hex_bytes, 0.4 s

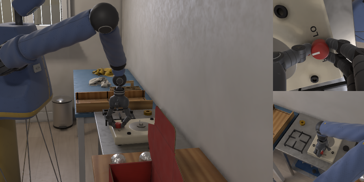R -82 688 1609, -1 100 1, -99 -1 16, 23, tips 0 -23 175, 15 23 176, -15 23 176. Camera 768, 1 29 96, 100 -3 0

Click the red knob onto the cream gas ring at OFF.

8017FD7B17F87FA7EAF15800800800800800800800800800
